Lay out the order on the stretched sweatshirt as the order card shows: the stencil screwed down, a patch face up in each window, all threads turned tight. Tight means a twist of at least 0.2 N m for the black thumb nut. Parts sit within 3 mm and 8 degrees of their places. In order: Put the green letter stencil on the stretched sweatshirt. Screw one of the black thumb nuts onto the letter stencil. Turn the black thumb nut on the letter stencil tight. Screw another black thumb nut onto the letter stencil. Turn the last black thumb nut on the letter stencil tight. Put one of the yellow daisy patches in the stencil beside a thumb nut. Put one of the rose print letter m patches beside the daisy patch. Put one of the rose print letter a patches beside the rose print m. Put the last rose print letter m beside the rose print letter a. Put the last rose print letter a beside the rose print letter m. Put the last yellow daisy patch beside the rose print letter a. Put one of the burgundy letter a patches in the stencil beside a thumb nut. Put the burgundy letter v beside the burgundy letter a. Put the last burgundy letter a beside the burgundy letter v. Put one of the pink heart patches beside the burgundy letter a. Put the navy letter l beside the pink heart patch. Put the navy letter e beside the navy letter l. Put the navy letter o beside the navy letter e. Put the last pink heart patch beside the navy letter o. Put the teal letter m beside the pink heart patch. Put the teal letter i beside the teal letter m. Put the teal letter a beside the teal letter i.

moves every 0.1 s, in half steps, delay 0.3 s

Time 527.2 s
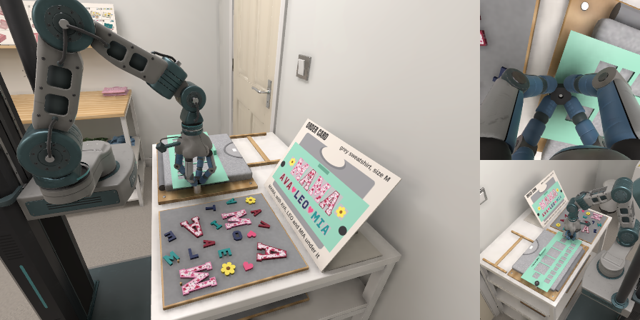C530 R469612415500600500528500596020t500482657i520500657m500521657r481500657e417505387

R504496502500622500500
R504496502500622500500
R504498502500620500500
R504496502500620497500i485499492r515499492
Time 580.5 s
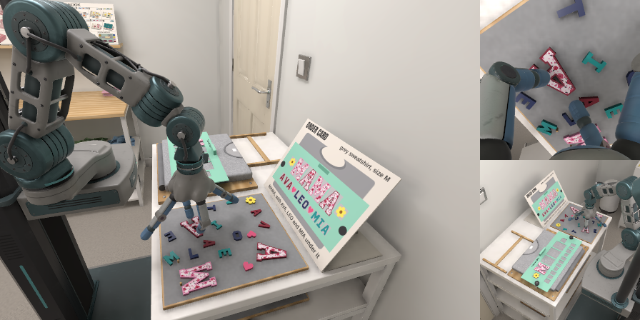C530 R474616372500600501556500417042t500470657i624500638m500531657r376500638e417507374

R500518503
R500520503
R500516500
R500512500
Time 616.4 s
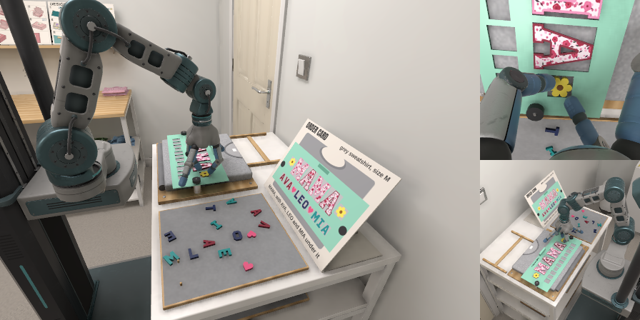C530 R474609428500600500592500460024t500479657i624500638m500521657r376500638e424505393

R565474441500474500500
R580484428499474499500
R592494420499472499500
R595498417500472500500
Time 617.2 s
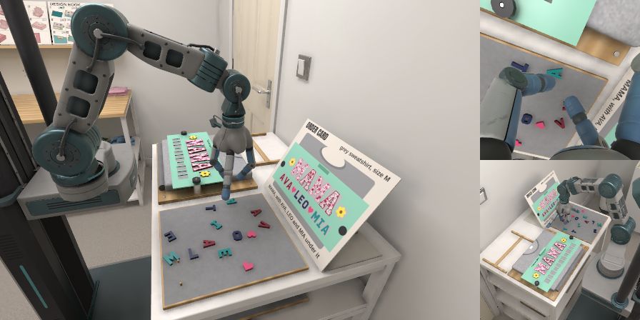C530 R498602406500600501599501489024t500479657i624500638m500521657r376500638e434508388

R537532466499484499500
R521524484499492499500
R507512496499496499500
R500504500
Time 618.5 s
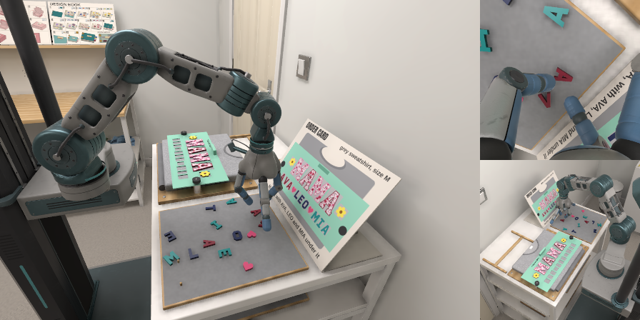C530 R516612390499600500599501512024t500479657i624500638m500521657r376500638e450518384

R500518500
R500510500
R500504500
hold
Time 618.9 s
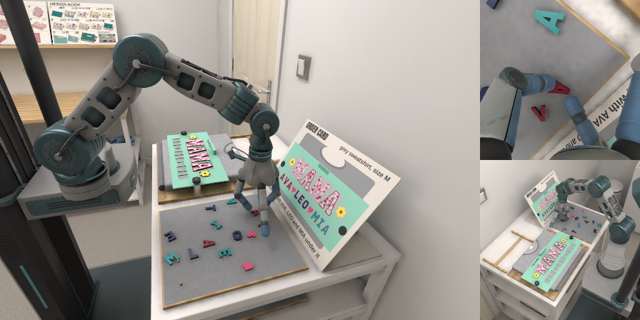C530 R516619392499600500599501512024t500479657i624500638m500521657r376500638e453520385

hold
R500500500t500505500m500496500
hold
Rt500505500m500496500
Rt500505500m500495500
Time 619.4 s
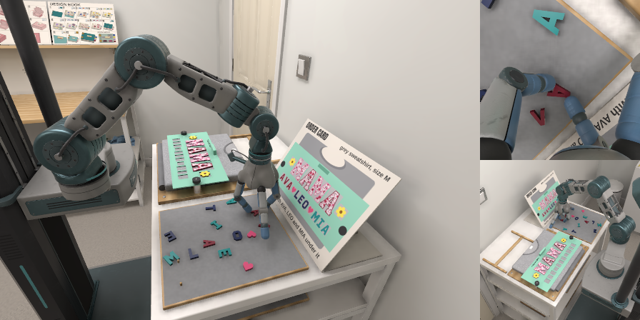C530 R516621392500600500599500512023t500479657i624500638m500521657r376500638e453521385

Rt500505500m500495500
Rt500501500m500499500
Rt500503497i499500501m500495497r502500501
Ri496500503r504500503
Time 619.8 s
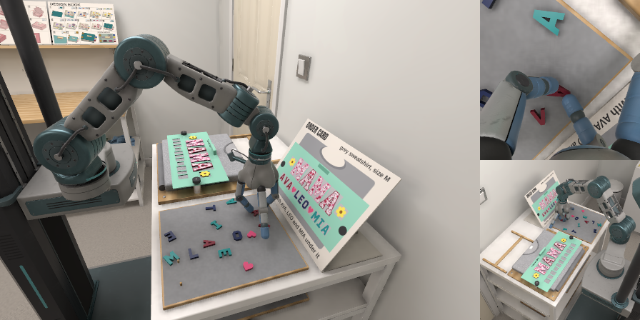C530 R516620392500600500599500512014t500484658i624500638m500517658r376500638e453521385

Rt500504498i495500504r506500505
Ri495500505r505500504
Ri493500505r505500504
R500500500i493500505r505500504
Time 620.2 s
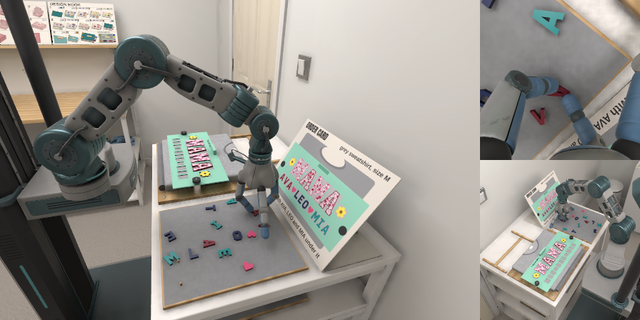C530 R516621392500600500599500512014t500484657i623500639m500517657r378500640e453521385

R500498500i496500503
R500488500i497500502r504500503
R499472501
R497452506
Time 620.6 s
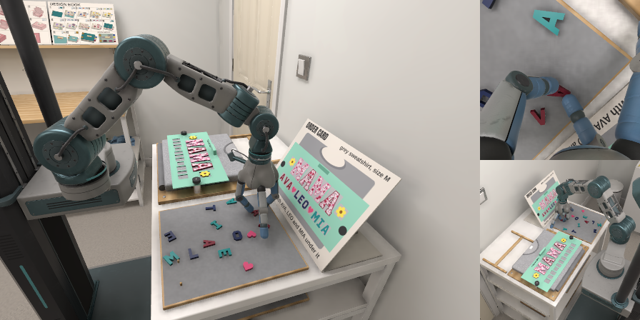C530 R516621392500600500599500512014t500484658i614500646m500517657r385500645e453521385

R491436514500502500500
R474432531500504500500
R458440552500506500500
R439460576500506500500
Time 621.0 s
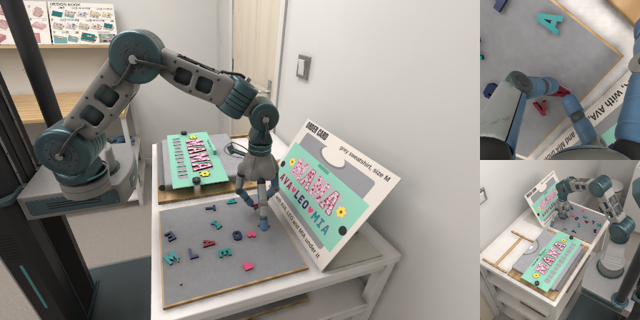C530 R515615392500600500599500512014t500485658i612500648m500517657r387500647e451518385

R426480594500506500500e448476526
R418494601500506500500e452480527
R415498603501506501500e459484526
R415500606501506501500e462486526
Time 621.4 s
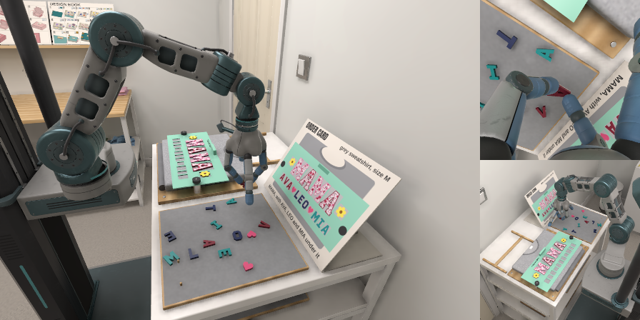C530 R505603406501600500600499508014t500485658i612500648m500517657r387500647e441511388

R415502606500506503500
R415500606500506503500
R415500606501506501500
R414500605501506501500
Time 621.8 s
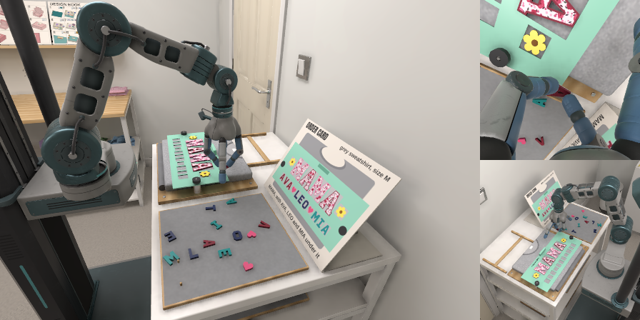C530 R488602428501600500600499503014t500485658i612500648m500517657r388500647e431507394

R414500605501506501500
R415500606501508501500
R415500606501508501500e495510548
R415500606501506501500e494514554
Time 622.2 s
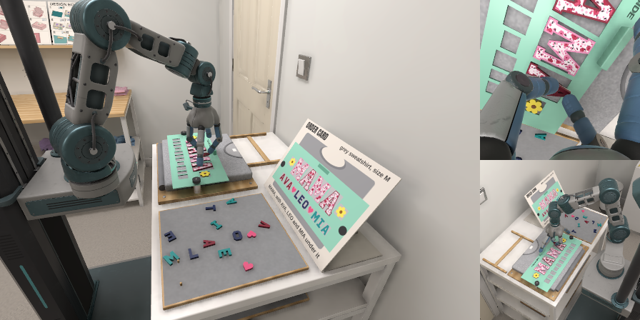C530 R470602450501600499600499498014t500485658i612500648m500517657r388500647e427505401

R415500603501506501500
R418500603501506501500
R421502598501506501500
R434512582503506500500
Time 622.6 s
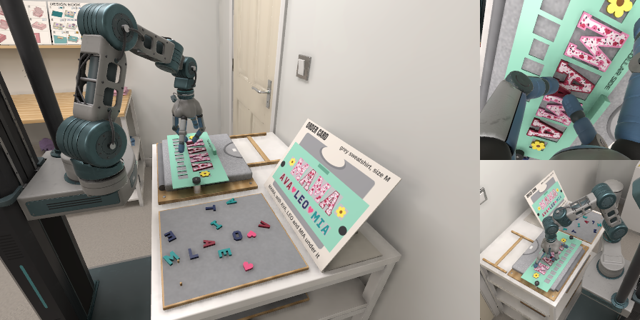C530 R452602473500600499600500492014t500485658i612500648m500517657r388500647e426507411

R449522563503506500500
R468528539
R483530523500502500500
R494524508
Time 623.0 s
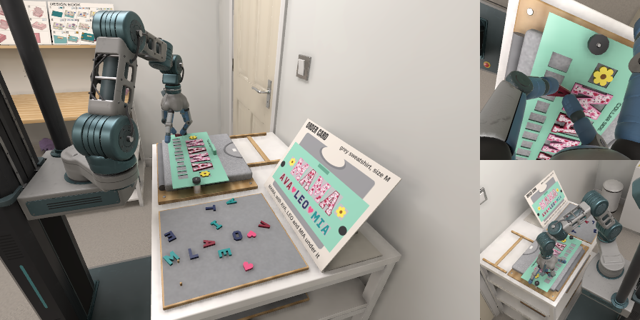C530 R437604492500600500599500487014t500485658i612500648m500517657r388500647e426510425

R500514503
R501506499
hold
hold
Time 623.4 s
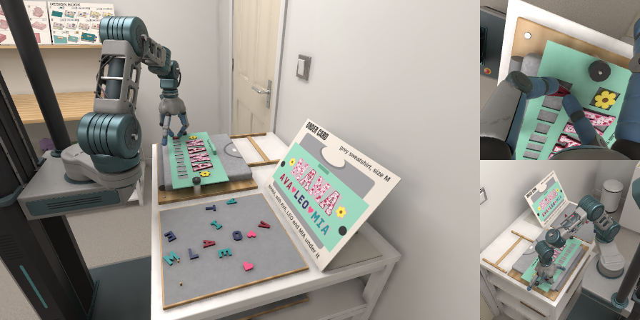C530 R433609496500600499599500486014t500485658i612500648m500517657r388500647e426513432

R499502499
R497504500500498500500
R499506501
R500506500
R501506499
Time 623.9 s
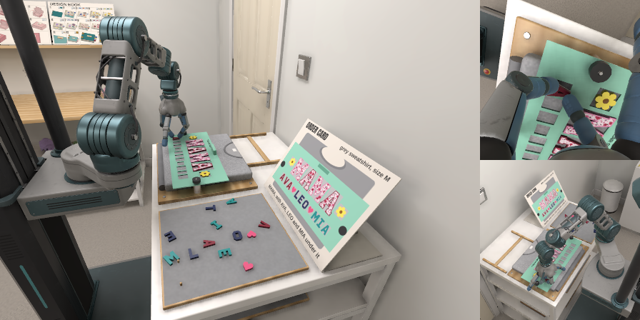C530 R433610496500600500599500486014t500485658i612500648m500517657r388500647e426513432

R500506500
R500504500
R500502500
hold
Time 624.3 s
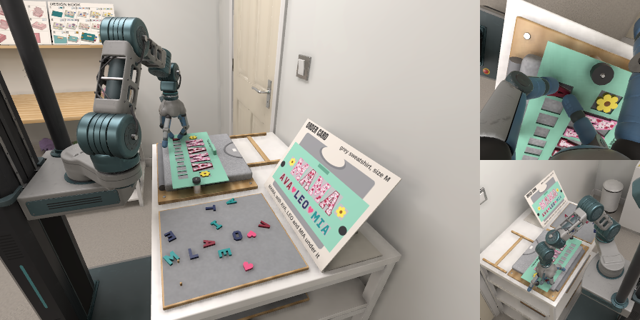C530 R433611496500600500599500487014t500485658i612500648m500517657r388500647e426513433

hold
Rt500502499i501500499m500496498
Rt500499499i506500496m500499499r495500497
Rt500496500i509500493m500502500r490500493
Rt500494500i510500492m500503500r489500491
Ri508500494m500504501r493500494
Rm500504501
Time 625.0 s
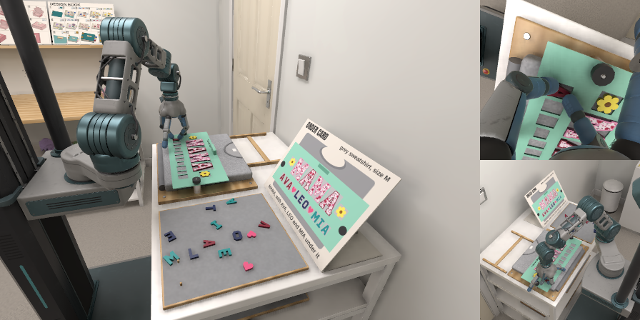C530 R433611496500600500599500487014t500485657i613500647m500518657r386500647e426513433

Rm500504501
R500498500m500504501
R500492500
R500484500m500501500
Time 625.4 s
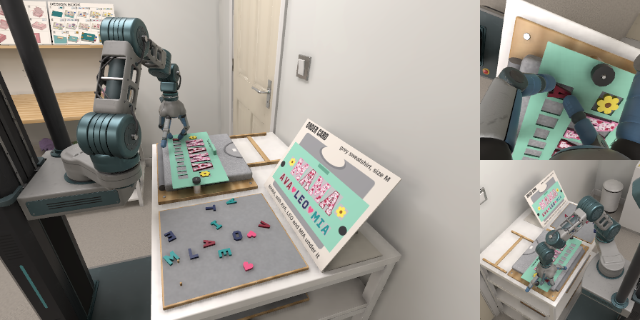C530 R433611496500600500599500487021t500479657i624500638m500519657r377500639e426513433

R503478494m500499500
R511478485
R526476466500498500500
R542470446
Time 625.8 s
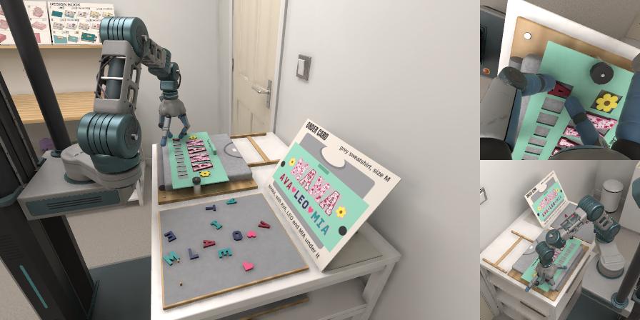C530 R433610496500600500599500487025t500479657i624500638m500522658r376500638e426513432

R558472424500496500500e498482432
R570482404e497484425
R576492393500496500500e497484425
R582498391e498486432
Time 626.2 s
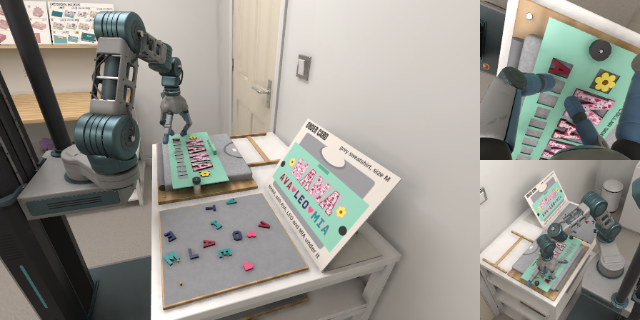C530 R438604489500600500599500488024t500479657i624500638m500521658r376500638e426509425

R582500391499498501500e497490440
R581500389497498500500
R581500389499498499500
R582500391499498499500
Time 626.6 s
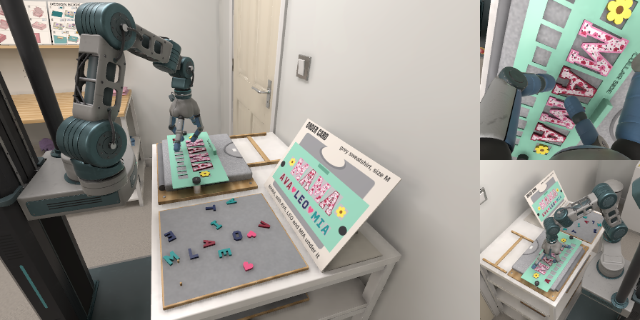C530 R454602468500600501600500491024t500479657i624500638m500521658r376500638e425506409

R582500391499496499500
R582500391
R582500391499498499500
R582500391499498499500
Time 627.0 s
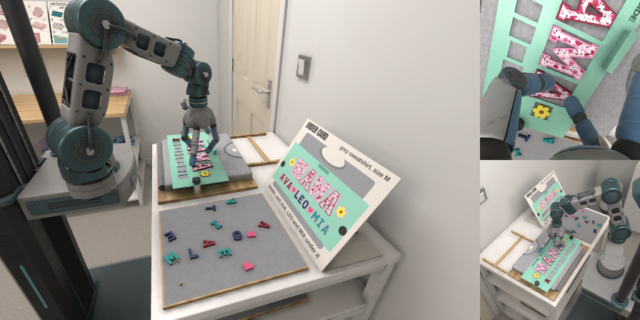C530 R471602444500600501600500493024t500479657i624500638m500521658r376500638e425505398

R581500389500498500500
R582500391500498500500e538522471
R582502391499498499500e544528471
R579506391499498499500
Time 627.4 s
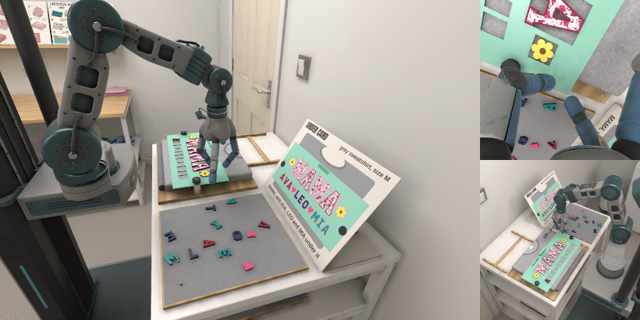C530 R486602424500600501600500495024t500479657i624500638m500521658r376500638e429506392

R579518394499496499500
R577536401
R565546414497498497500
R550548436497498497500
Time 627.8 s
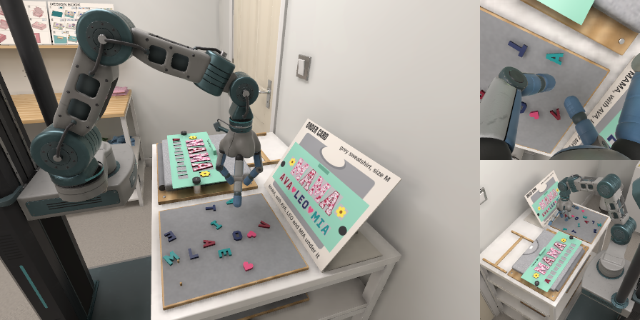C530 R505602397499600501600501497024t500479657i624500638m500521658r376500638e439511385

R533538459
R518528481
R507516496
R501506501
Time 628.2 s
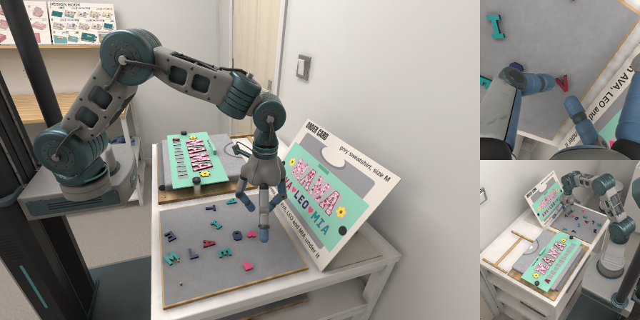C530 R517610380499600501600501499024t500479657i624500638m500521658r376500638e451519379

hold
R500500500500500500500
hold
R500502503
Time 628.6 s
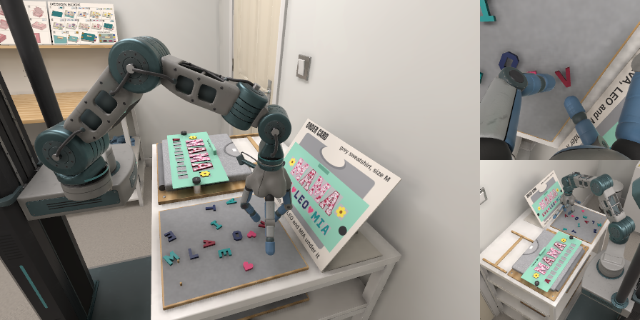C530 R520615376500600500600500500024t500479657i624500638m500521658r376500638e454521378

R500510508
R499520511
R500524508
R501522504e504514499
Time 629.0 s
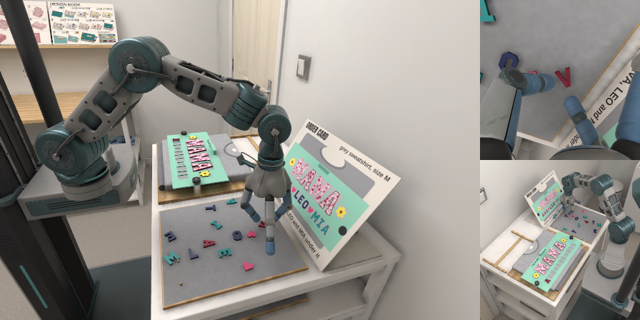C530 R520615376500600500600500500024t500479657i624500638m500521658r376500638e454521378

R500516500
R500508500
R500504500
hold
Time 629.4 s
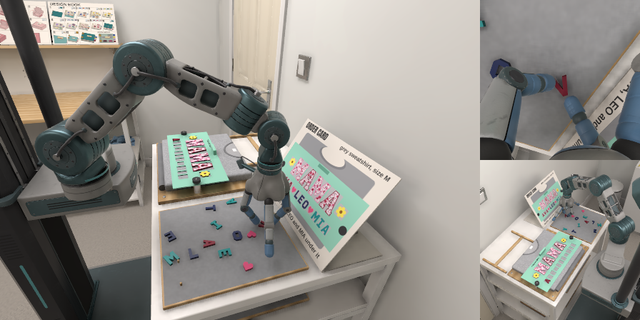C530 R521619377500600500600500500024t500479657i624500638m500521658r376500638e455523379

hold
hold
Rt500505500m500495500
hold
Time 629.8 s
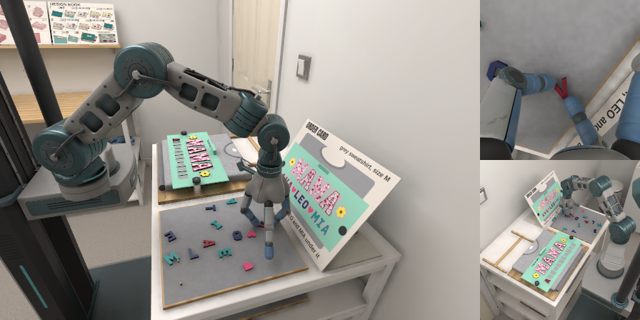C530 R521621377500600500600500500024t500479657i624500638m500521658r376500638e456524379

Rt500505500m500494500
Rt500505500m500494499
Rt500503500m500494499
Rt500500499m500497500
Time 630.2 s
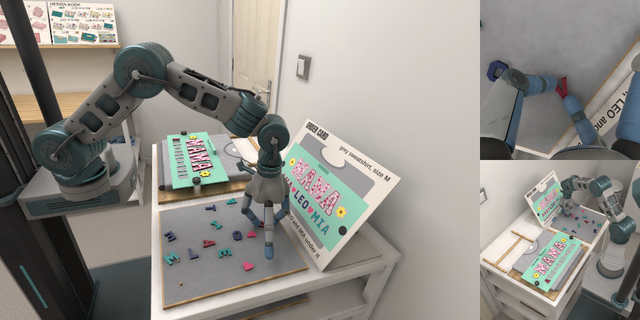C530 R521621377500600500600500500019t500482658i624500638m500519658r376500638e456524379

Rt500504498i499500501m500494497r501500501
Ri496500503r503500503
Ri495500504r505500504
Ri495500505r505500504
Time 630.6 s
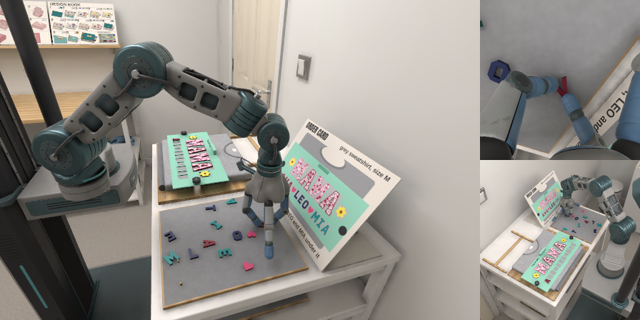C530 R521620377500600500600500500014t500483658i624500638m500516658r376500638e456524379

R500502500i494500505r504500503
Ri493500505r506500505
R500494500i497500503r506500505
R500482500i497500502
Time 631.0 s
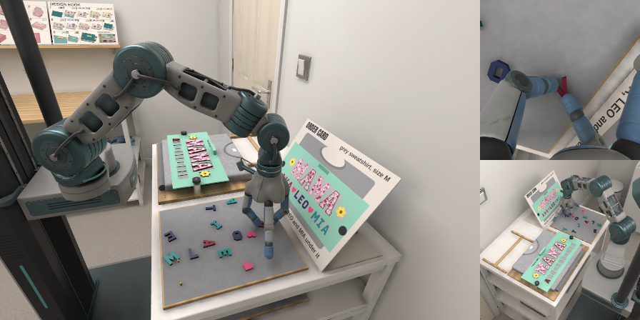C530 R521620377500600500600500500014t500484658i620500642m500516658r381500642e456524379

R497462503500494500500i497500502r500500499
R492442510500484500500i499500500r497500497
R482434525500464500500i499500501r498500498
R467434544500436500500r502500502
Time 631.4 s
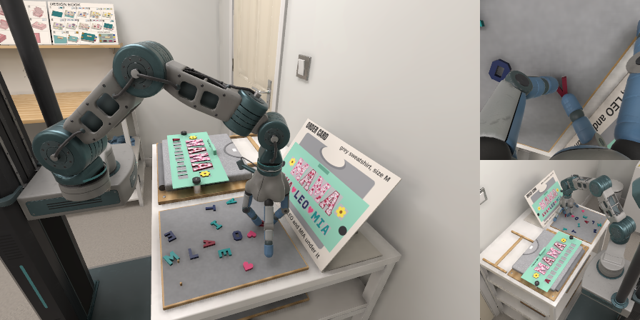C530 R521619377500600500600500500014t500484658i614500646m500516658r387500647e455523379

R448448568499412501500
R430470590499402501500i500500499r503500502
R420488605499398501500i502500498r498500499
R414496610501398501500i501500499e441478527
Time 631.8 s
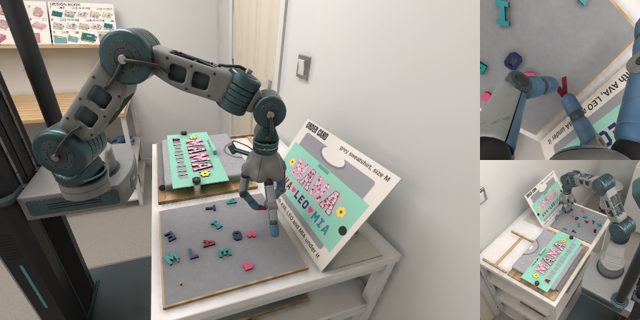C530 R517606382501600500596499527014t500484658i612500648m500516658r385500646e448516381

R414500613501398501500i499500501r499500499
R412500614500398503500r498500499
R412500614499398501500
R414500613501398501500r501500500
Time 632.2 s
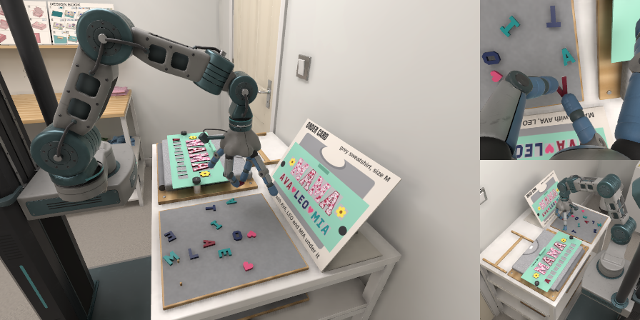C530 R501602403501600500553500585014t500484658i613500647m500516658r386500646e435510387

R412500612501398501500r499500499
R414500613500398503500r501500500
R414500613499398501500r503500502
R414500613500398500500e492504542
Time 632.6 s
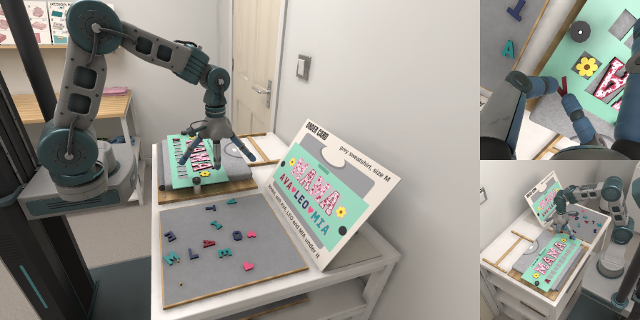C530 R485602425501600500490501600014t500484658i612500648m500516658r384500645e427506393

R414500613501398501500
R412500612501400501500
R415500612501400501500
R417500608500398500500
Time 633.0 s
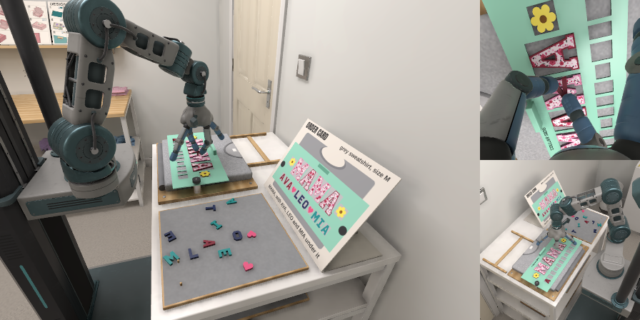C530 R464602452501600499418501558014t500484658i611500648m500516658r387500647e424505401

R424506595500400500500
R439518579501404501500e501516561
R459526556501424501500
R474530531501452501500
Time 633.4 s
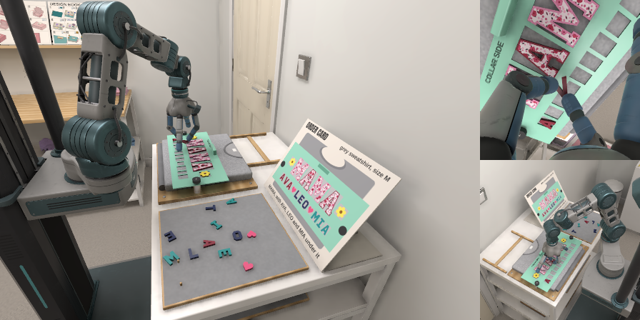C530 R446602475500600500401500486014t500484658i611500648m500516658r388500648e425506414

R489528515503476500500
R498520504
R499510499
hold
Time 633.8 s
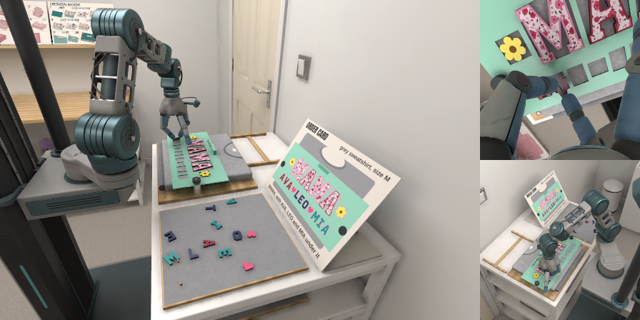C530 R436607488500600499423499436014t500484658i611500648m500516658r388500648e426509425

hold
hold
R501502499
R501504499
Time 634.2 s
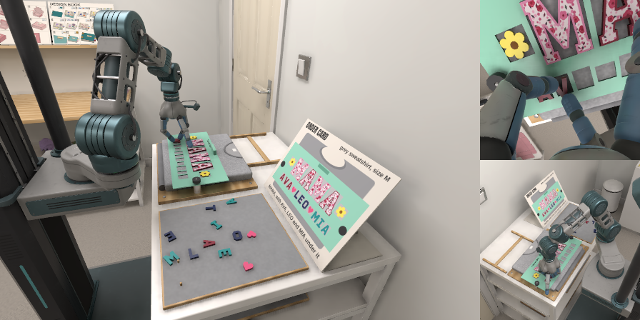C530 R436610489500600500426500433014t500484658i611500648m500516658r388500648e426509426

R501506499
R500506500
R501506501
R501506501
R500504500
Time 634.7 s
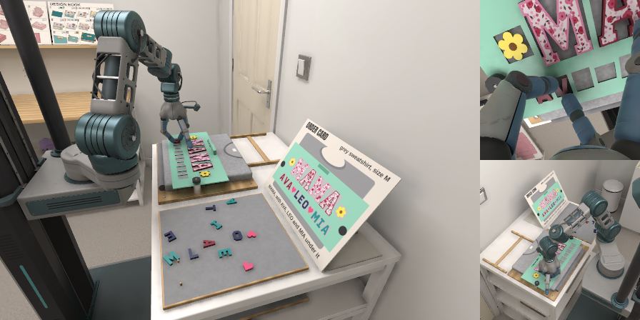C530 R436610489500600500426500433014t500484658i611500648m500516658r388500648e426510426

hold
hold
Rt500503498i501500499m500495497r499500499
R500502500t500500499i506500495m500499499r494500496
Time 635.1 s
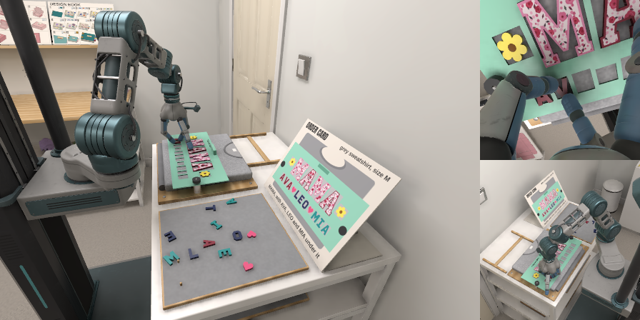C530 R436611489500600501426500433014t500484658i611500648m500516658r388500648e426510427

Rt500497499i511500491m500503499r489500492
Rt500496500i511500491m500505500r489500491
Rt500496500m500505500r493500494
Rm500505501
Rt500499500m500502500
R500498500
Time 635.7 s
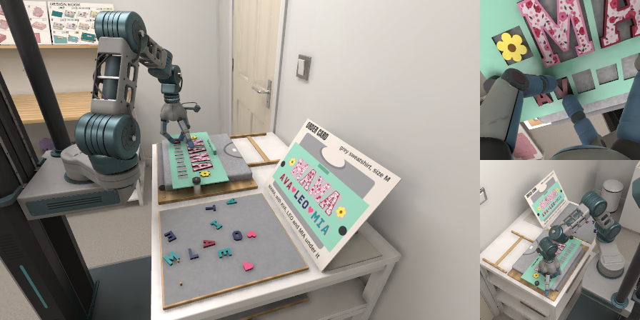C530 R436611489500600501426500433019t500480657i622500640m500519657r378500640e426510427

R500492500m500499500
R500482500
R503478494500506500500
R508478482500520500500
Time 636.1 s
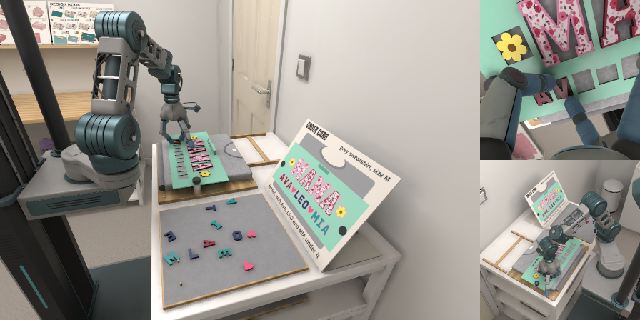C530 R436611489500600500426500433024t500479657i623500638m500522657r376500638e426510427

R515476460499542501500
R525470435499566501500
R536472406500582500500
R544484385500586500500e474484408
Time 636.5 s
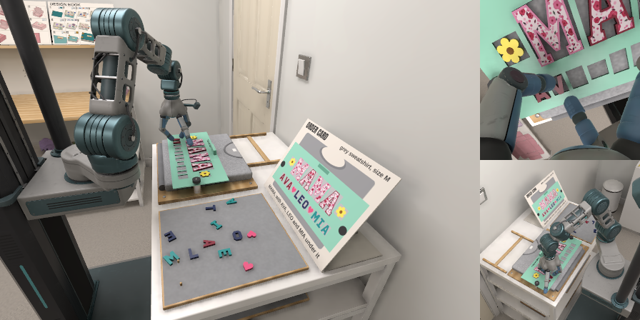C530 R437607486500600501419500441023t500479657i624500638m500521657r376500638e426508424

R549494372499586501500e466488412
R551498368499588501500
R552500370497588500500
R552500370497586500500
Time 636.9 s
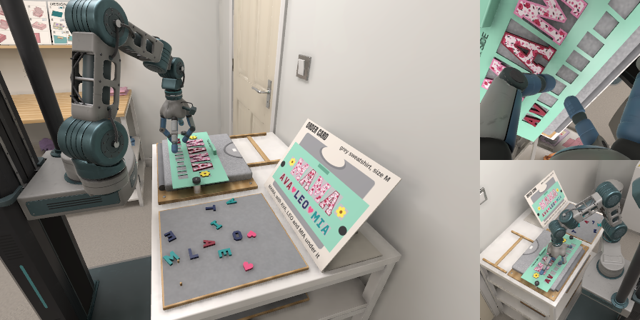C530 R445602465500600501400500497023t500479657i624500638m500521657r376500638e422504407

R551500368499586501500
R551500368500586500500
R552500370497586500500
R552500370497588500500
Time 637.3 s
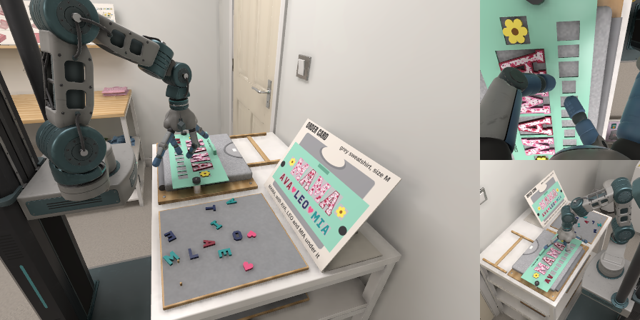C530 R456602437500600501418500558023t500479657i624500638m500521657r376500638e414502391

R552500370500588500500
R551500368500586500500
R551502368497586500500e514512477
R552506370497586500500e523518474
